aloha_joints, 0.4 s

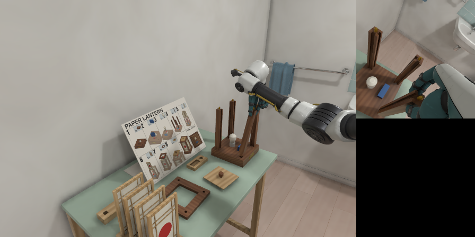R joints 42 54 55 11 -96 78, 387 -740 269, 14 10 -99, -35 -93 -14, 18, tips 15 29 124, 23 62 125, 6 62 126, -10 43 56, -22 41 51. Torso joints 420. Base. Camera 335 288 714, 34 -84 -43, -93 -35 -4
[0.726, 0.938, 0.964, 0.190, -1.679, 1.364, 0.19, 0.015, 0.029, 0.124, 0.023, 0.062, 0.125, 0.006, 0.062, 0.126, -0.010, 0.043, 0.056, -0.022, 0.041, 0.051, 0.420, 0.000, 0.000, 0.000]

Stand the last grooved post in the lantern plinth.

[0.730, 0.928, 0.941, 0.181, -1.656, 1.371, 0.04, 0.017, 0.057, 0.114, 0.021, 0.047, 0.120, 0.005, 0.049, 0.120, -0.010, 0.042, 0.056, -0.021, 0.041, 0.052, 0.420, 0.000, 0.000, -0.001]
